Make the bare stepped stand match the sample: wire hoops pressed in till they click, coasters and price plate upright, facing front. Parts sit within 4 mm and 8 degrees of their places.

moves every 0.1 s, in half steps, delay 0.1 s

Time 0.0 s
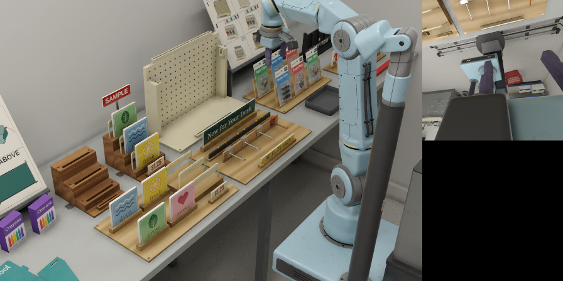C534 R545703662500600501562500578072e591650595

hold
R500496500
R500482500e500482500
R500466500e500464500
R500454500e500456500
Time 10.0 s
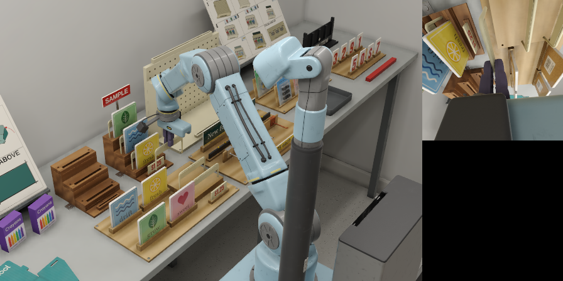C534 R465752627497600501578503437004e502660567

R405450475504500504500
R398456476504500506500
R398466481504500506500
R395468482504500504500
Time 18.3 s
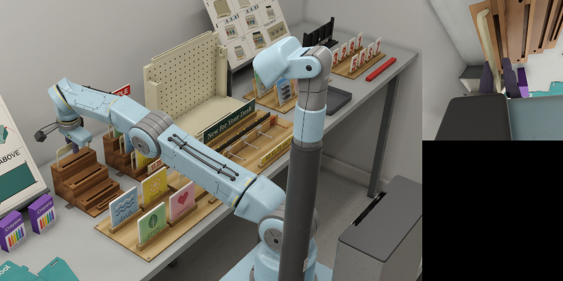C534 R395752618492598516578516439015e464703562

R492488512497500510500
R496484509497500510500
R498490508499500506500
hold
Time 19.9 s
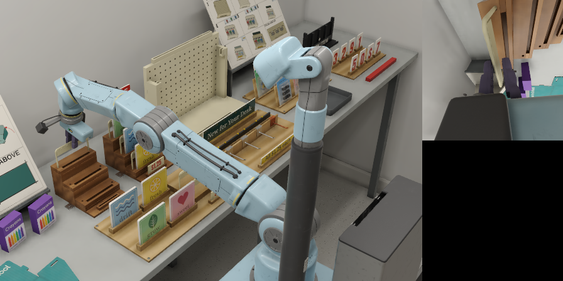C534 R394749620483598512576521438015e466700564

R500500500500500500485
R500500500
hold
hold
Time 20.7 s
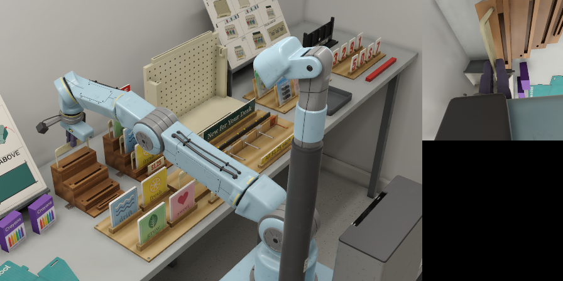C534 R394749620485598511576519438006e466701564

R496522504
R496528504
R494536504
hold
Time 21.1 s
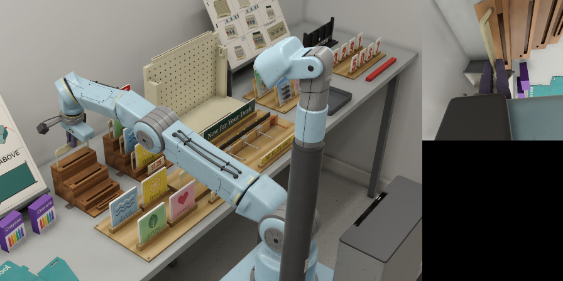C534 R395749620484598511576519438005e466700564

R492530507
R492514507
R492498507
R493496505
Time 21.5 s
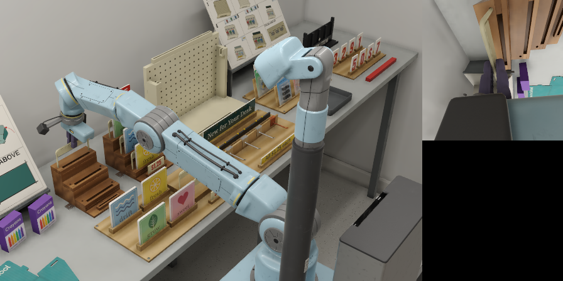C534 R395749620485598511576519438006e466700564

hold
hold
R493496505504500504510
R493496505504500504506
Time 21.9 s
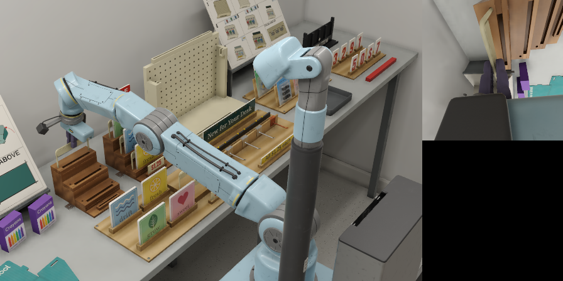C534 R394749620485598511576518438006e466702564

R496498503
hold
R500496500
R500480500
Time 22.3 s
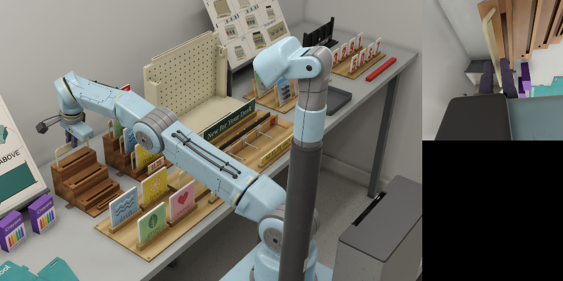C534 R394749620484598512576521438012e466700564

R502466501
R509464500
R518472500
R534480499499500497500
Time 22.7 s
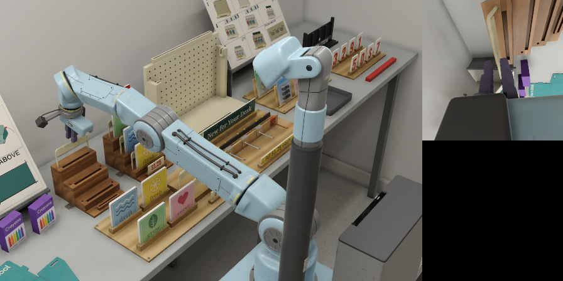C534 R395743620483598513576521438012e467698563

R548486502497500496500
R561488503497500496518
R580496501496500496500
R597502503496500496500
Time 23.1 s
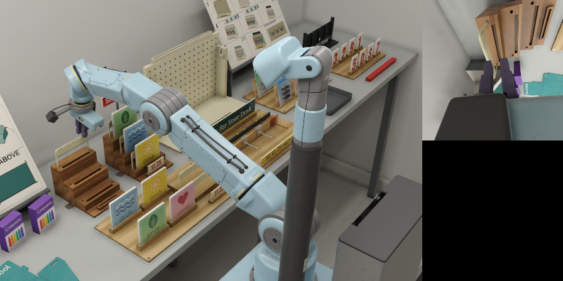C534 R404740621485598511576519438013e473683561

R606506503496500496500
R608512502495500493500
R604518502495500493500
R604520502495500493500
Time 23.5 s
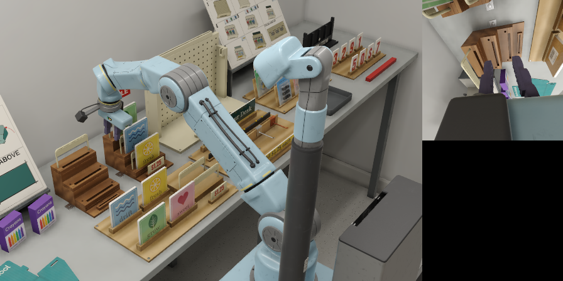C534 R426741621489599508577514438030e485667560

R604520502495500493500
R601524503496500494500
R601528503496500494500
R599532502494500495500
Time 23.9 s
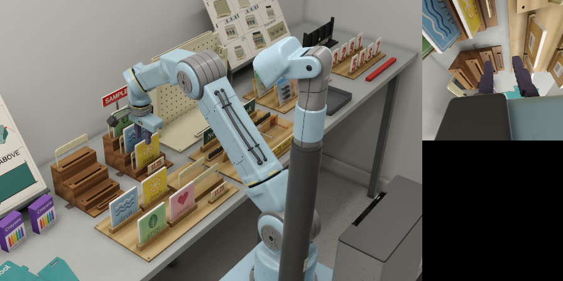C534 R449746622493600505578509438030e495659561

R598536504494500495500
R594540504496500494500
R586546502496500494500
R575550501e528506525
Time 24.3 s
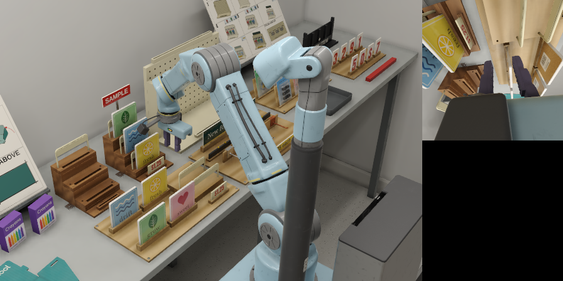C534 R470754623497600502578503438030e503656564

R551546501497502496500e520510523
R529534501
R509518500
R503506499500500500500
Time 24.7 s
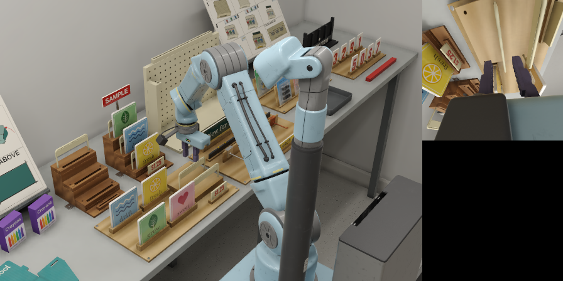C534 R482763624499600500578500437030e507658568

hold
hold
R505514498
R509528495
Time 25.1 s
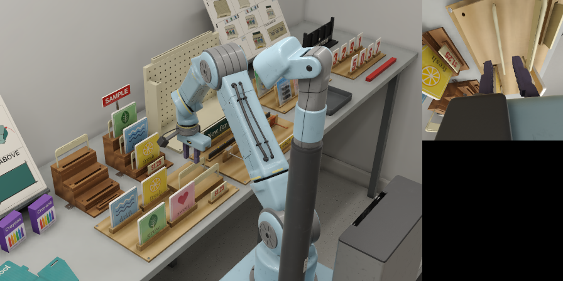C534 R482764623499600500578500437030e507658569

R510534494
R507532495
R505528494
R505520494
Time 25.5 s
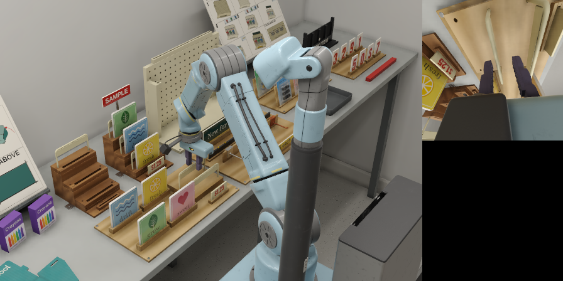C534 R484771622499600500578500437030e507661571

R504510496
hold
hold
R499500502500500500470
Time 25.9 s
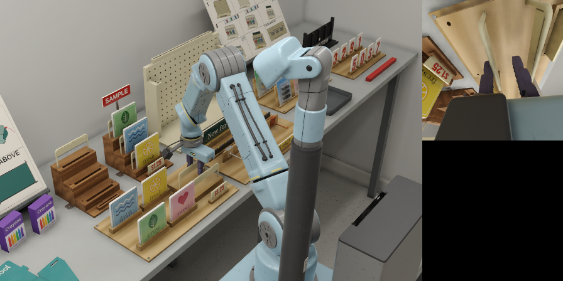C534 R485773622499600500578500437030e507662572

hold
R500500500
hold
hold
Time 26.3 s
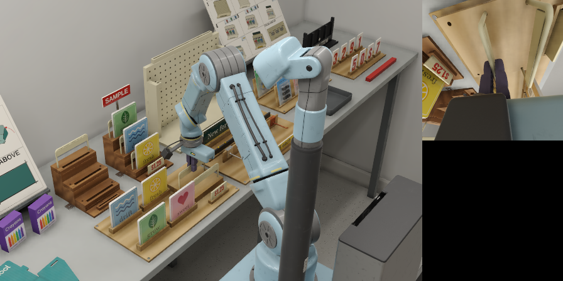C534 R485773622499600500578500437004e507662572

hold
hold
hold
R500482500
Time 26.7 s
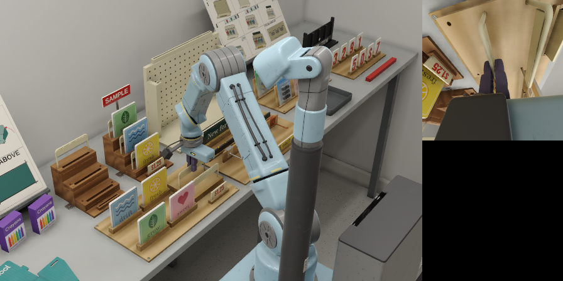C534 R485773622500600500578500437004e507662572

R498460499
R496438500
R494424499
R489412499
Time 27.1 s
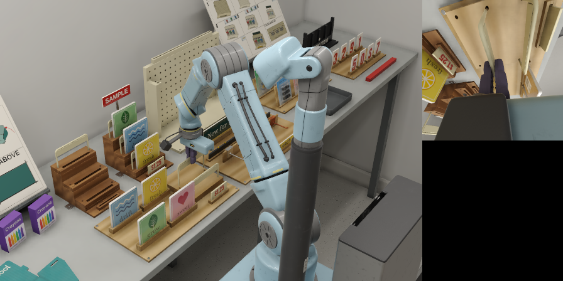C534 R484764622499600500578500437004e508658568

R479402498
R463402497
R451408496
R436422495
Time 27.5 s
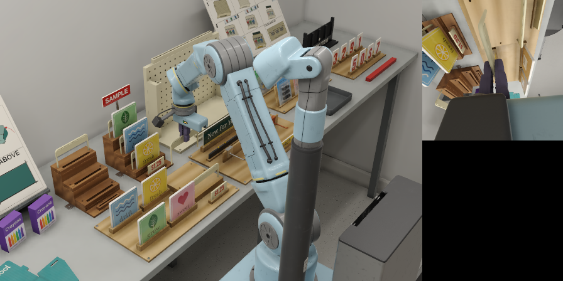C534 R478743621500600500578500437004e510650560

R421438492
R407456490
R401474489
R395494491
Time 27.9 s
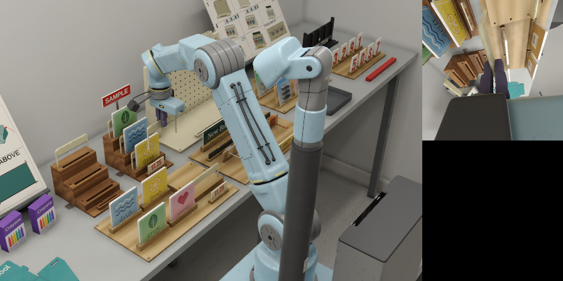C534 R461730619500600500578500437004e504650555

R395510491
R394522488
R401530489
R402540490
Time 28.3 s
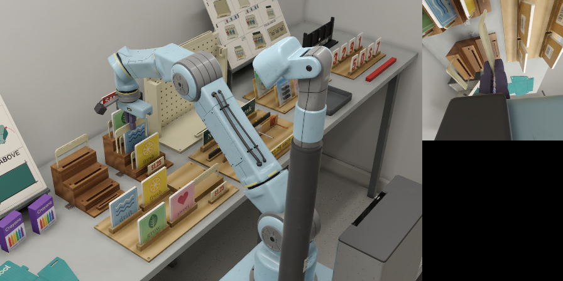C534 R438733616500600500578500437004e492659557

R406546491
R409552491
R411556491
R421558492
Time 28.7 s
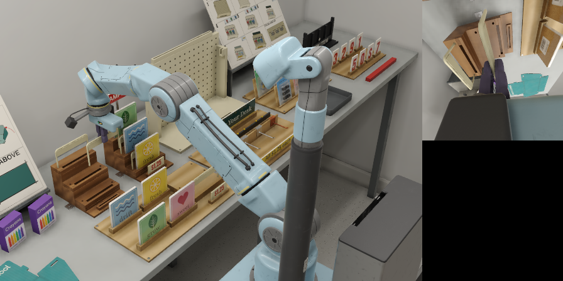C534 R420742614500600500578500437004e478674559

R434558494
R455548496
R472536497
R489516499
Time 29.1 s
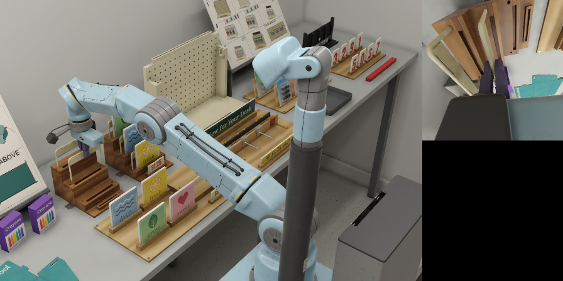C534 R405755612500600500578500437004e468692561

hold
hold
hold
R502504501
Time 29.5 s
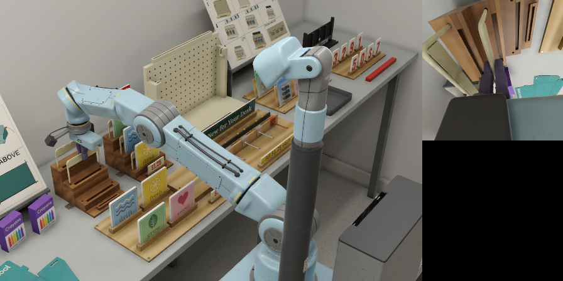C534 R404756612499600500578500437004e467694562

R502506501
R500510500
R500512500
R500516500
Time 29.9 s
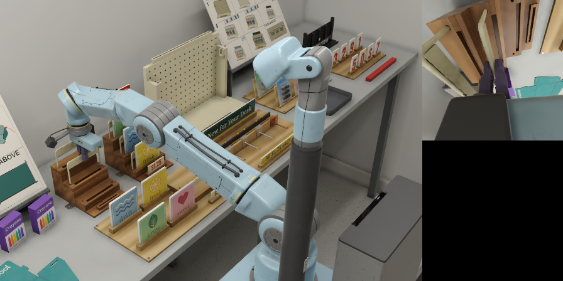C534 R404758612499600500578500437004e467695562

R500518500
R500522500
R500522500
R500526500
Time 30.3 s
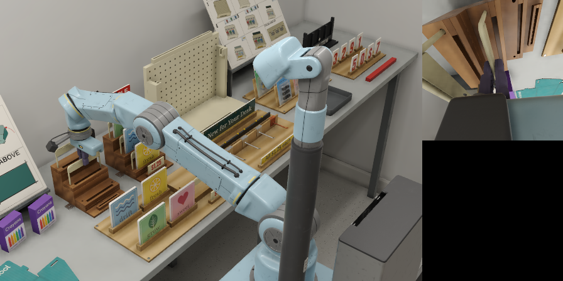C534 R404761612499600500578501437004e467696562

R500532500
R500532500
R502528501
R500514500
R500500500
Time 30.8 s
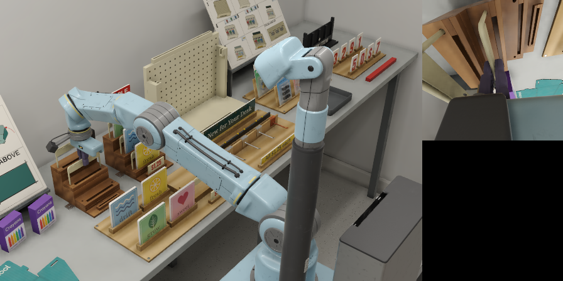C534 R404761612499600500578501437004e467696562

R500496500
hold
hold
R500496500500498500510
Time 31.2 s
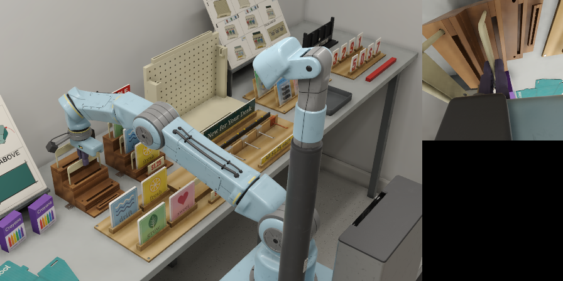C534 R404761612499600500578500437004e467696562

R500496500500498500506
R502498501500500500500
hold
R499490502
R496470503
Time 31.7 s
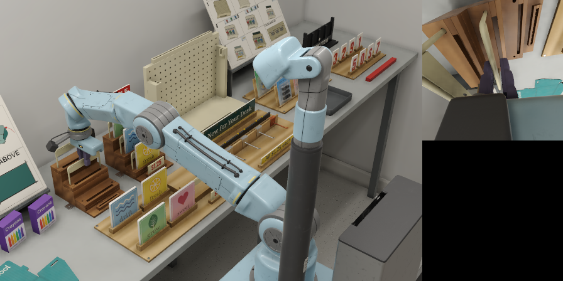C534 R404761612499600500578501437012e467696562

R498458504
R502462501
R520468501
R547470501
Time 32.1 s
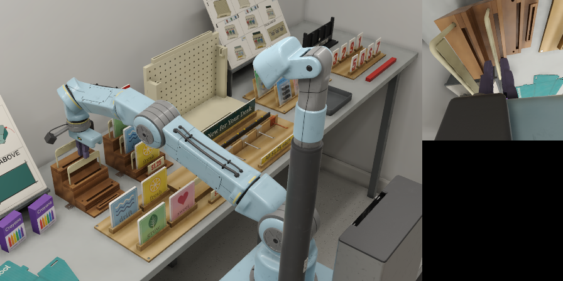C534 R404753613499600500578501437012e467695562

R575472501500500500518e550404494
R591480501e561402494
R602488501
R605496500
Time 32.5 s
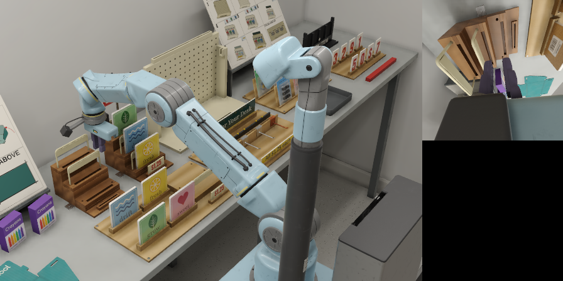C534 R418748613499600500578501438021e477676560

R608500502
R608504502
R607506500
R607510500
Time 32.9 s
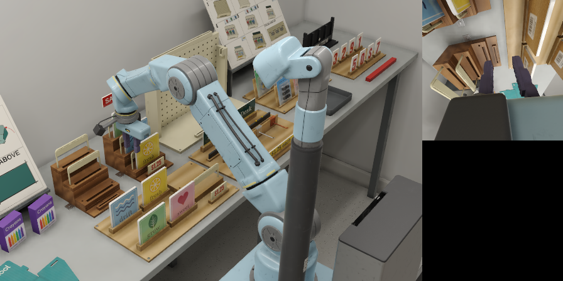C534 R441748614499600500578501438030e490661559

R608514502
R606516503
R606522501
R603526500
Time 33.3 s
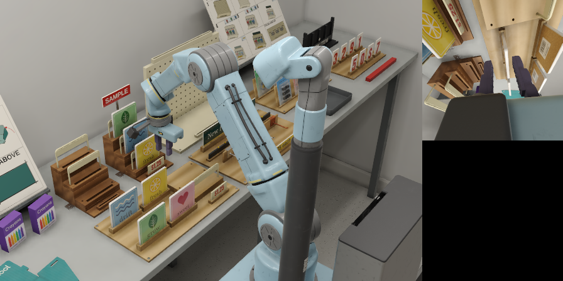C534 R465751614499600500578501438030e502653559

R600532500
R590540502
R573544501
R547540501
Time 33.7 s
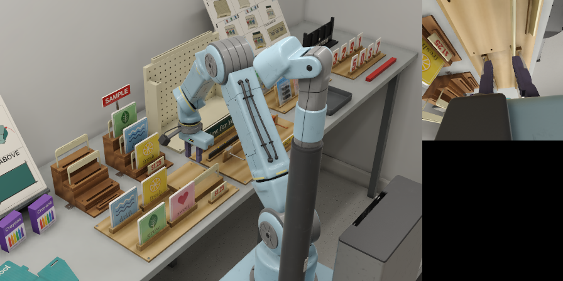C534 R486758615499600500578501438030e511650562

R522528500
R509514500
hold
hold
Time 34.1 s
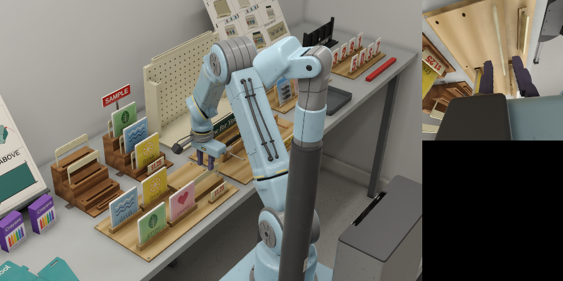C534 R493764615499600500578501438030e513652565

hold
R502512496
R507526495
R508536493
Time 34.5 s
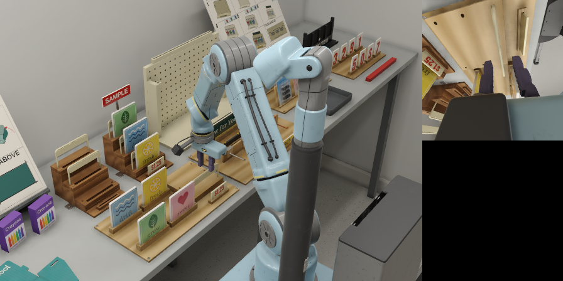C534 R493766614499600500578501438030e513652565

R508534493
R507526495
R506520496
R504512497
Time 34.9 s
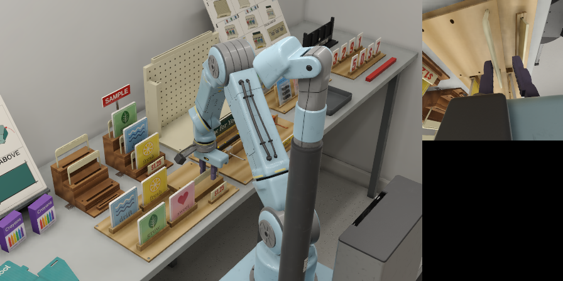C534 R495773613499600500578501438030e512655568

hold
hold
R500500500502502501470
hold
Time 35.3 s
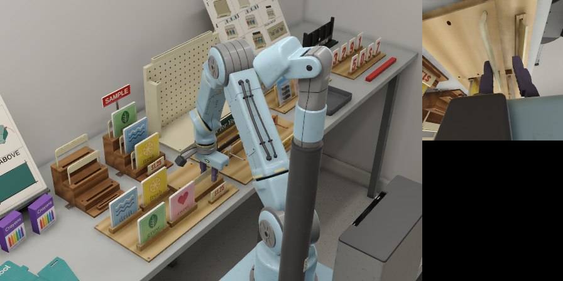C534 R495774613499600500578500438030e512656569

R500498500500500500500
hold
hold
hold
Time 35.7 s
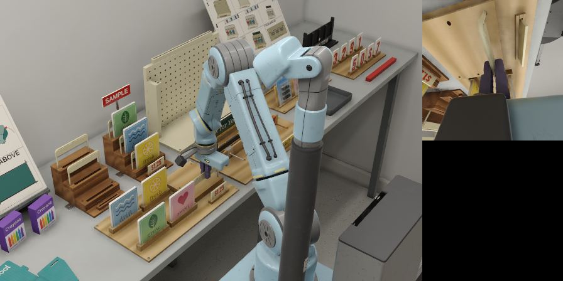C534 R495774613499600500578501437005e512656569

hold
hold
R500480500
R497460501
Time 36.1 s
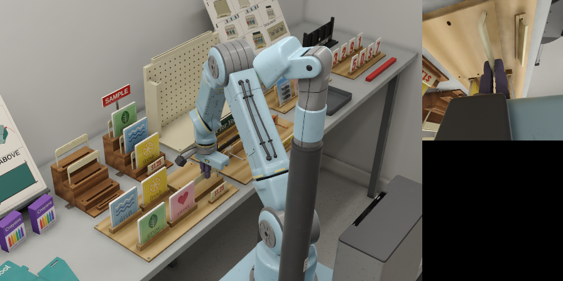C534 R495774613499600500578501437004e512656569

R496446500e518472473
R488440501
R474426498
R453416495
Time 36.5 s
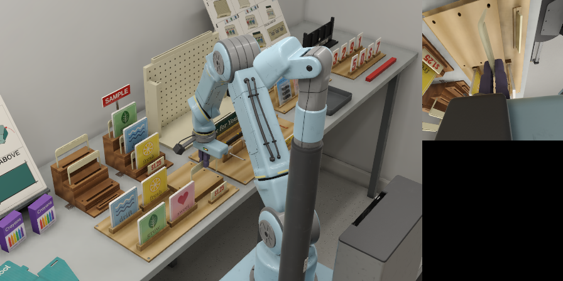C534 R494761613499600501578501437004e515650563

R432424493
R414440493
R402458491
R395472491
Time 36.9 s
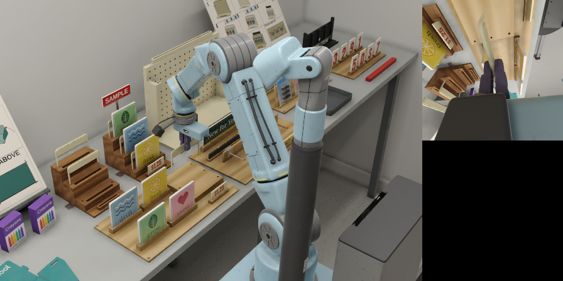C534 R477746611499600501578501437004e512646555

R394486490
R391498491
R391508491
R391516491
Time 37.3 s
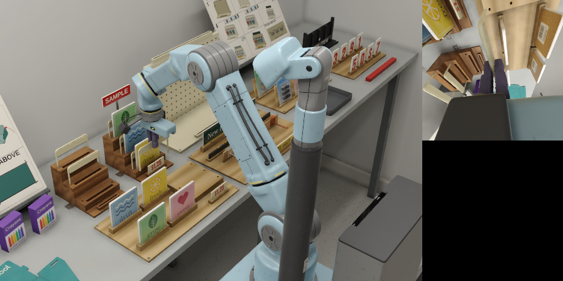C534 R454743609499600500578501437004e500651553

R395524491
R398532490
R400542491
R404552491
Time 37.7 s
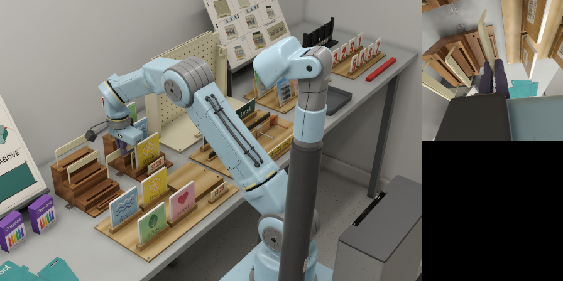C534 R431749606499600500578501437004e486662555

R419560493
R434564494
R459554497
R480540499
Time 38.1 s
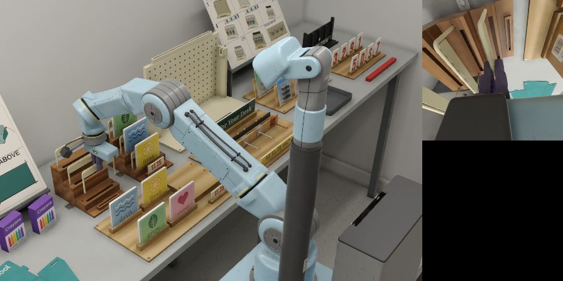C534 R414762604499600500578501437004e473677557

R495520502
hold
hold
hold
R502504501498500499500
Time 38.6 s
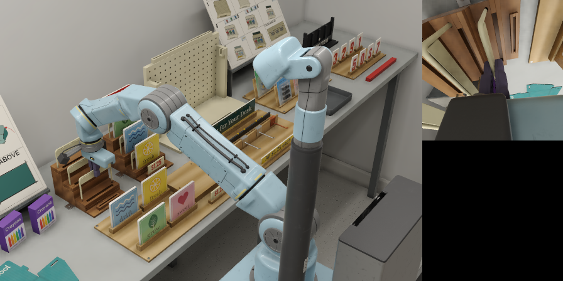C534 R413766605499600500578501437004e471682557

R500508500
R500510500
R500512500
R500516500
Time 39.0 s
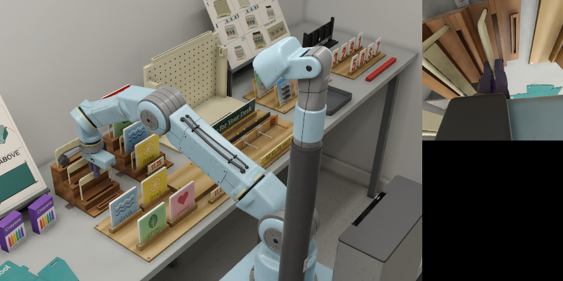C534 R413768605499600500578500437004e471683558

R500520500
R501520498
R500520500
R500522500
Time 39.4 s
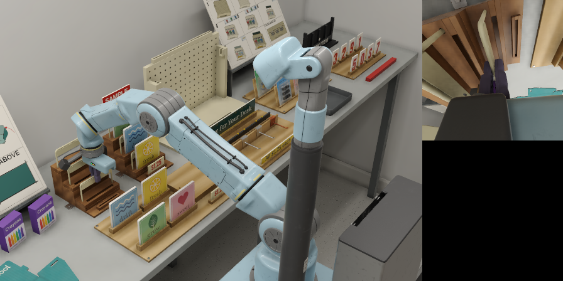C534 R413771605499600500578500437004e470684558

R500528500
R500530500
R500526500
R500512500e505502507
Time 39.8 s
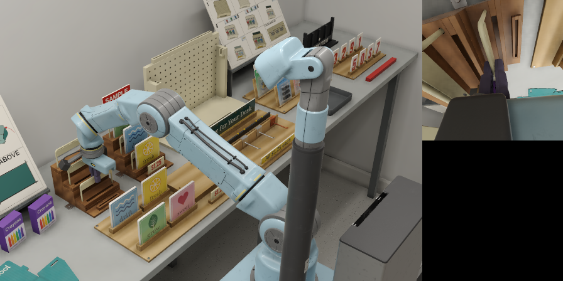C534 R413771604499600500578501437004e470685558

R500498500
R502496501
R502494501
hold
hold
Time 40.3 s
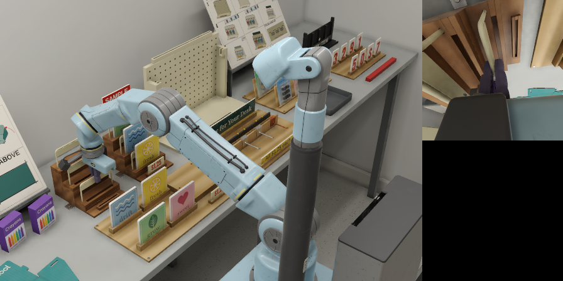C534 R413771604499600500578500437004e471684559

R500498500
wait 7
R500500500500500500510
R500500500500500500506
hold
hold
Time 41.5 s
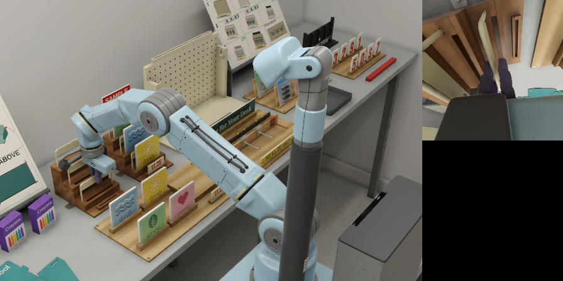C534 R413771605499600500578501437010e470684559

R500496500
R499478502
R496458503
R497456501
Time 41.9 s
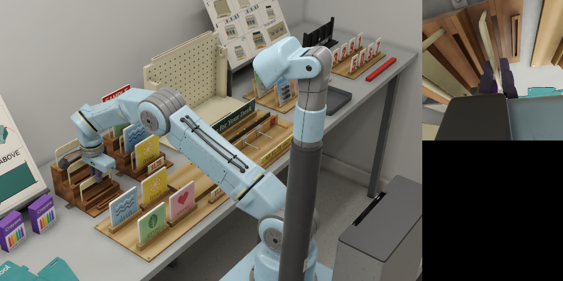C534 R413769605499600500578500437012e471684559

R504462497
R518462482
R534460463500500500518
R552462445
